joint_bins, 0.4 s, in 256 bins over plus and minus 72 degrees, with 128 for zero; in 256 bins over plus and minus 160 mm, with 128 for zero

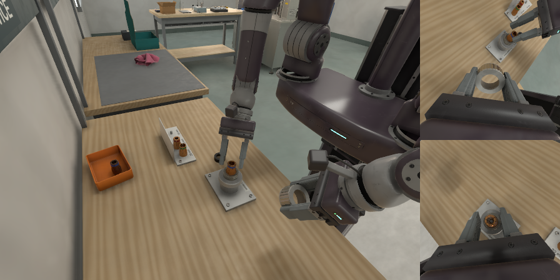R joints -7 2 70 105 133 37 4, 363 -54 115, 39 49 -78, 78 -63 0, 44. L joints 20 -11 68 104 65 42 50, 333 146 177, 19 -57 -80, -81 -55 20, 54. Torso joints 842. Base. Camera 610 321 539, -34 -71 -61, -91 41 2

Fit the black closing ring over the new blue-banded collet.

146 115 130 141 130 128 125 146 128 128 128 128 128 128 128 120 128 128 128 128
